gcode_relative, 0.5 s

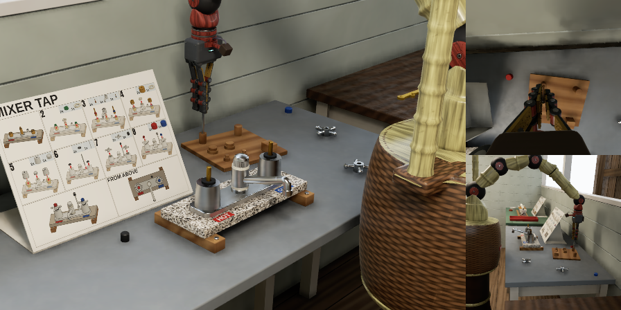R 734 131 120, 0 0 -100, 18 -98 0, 4. Base. Camera -808 1242 810, 72 -57 -40, -60 -80 4

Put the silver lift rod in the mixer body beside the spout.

G91 G1 X-7.9 Y2.8 Z61.2 A0.0 B0.0 C0.0 S0.0
